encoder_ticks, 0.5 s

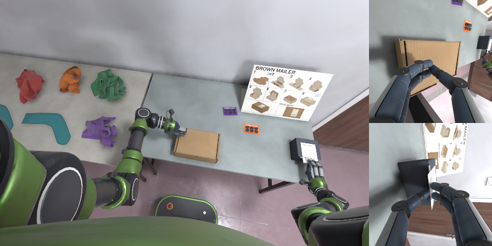R joints 67 18 35 52 -49 -101, 451 -596 856, 99 0 -17, 17 0 99, 0, tips 0 -8 146, 12 9 148, -12 8 148. L joints 7 4 74 75 -92 66, 487 81 916, 13 -58 -80, -11 -81 57, 0, tips 0 5 145, 12 -4 147, -12 -5 147. Torso joints 798. Base. Camera 96 9 1785, 46 8 -89, 17 -99 0
2808,2258,2450,2641,1490,902,0,0,-8,146,12,9,148,-12,8,148,2130,2089,2885,2898,1002,2800,0,0,5,145,12,-4,147,-12,-5,147,798,0,0,2048

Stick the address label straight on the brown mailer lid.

2819,2187,2630,2577,1411,999,1,0,5,139,12,-1,143,-12,-2,143,2130,2088,2887,2898,1002,2800,1,0,3,145,12,-2,146,-12,-3,146,798,0,0,2048
